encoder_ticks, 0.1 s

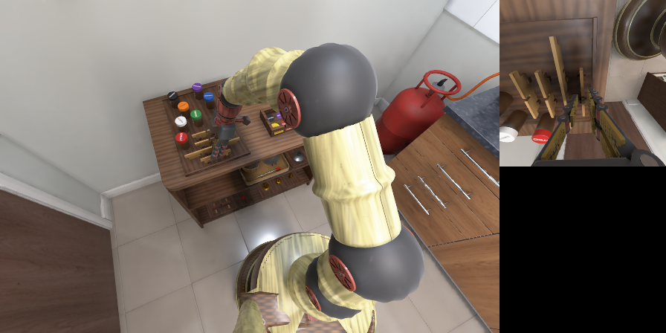R joints -25 11 33 92 27 47 -105, 493 315 819, -13 30 -94, -93 -36 1, 20. Torso joints 63. Camera 41 193 1535, 47 -1 -88, -2 -100 0
1766,2168,2418,3096,2352,2583,850,20,63

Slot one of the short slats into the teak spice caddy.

1766,2176,2428,3096,2359,2566,840,20,63
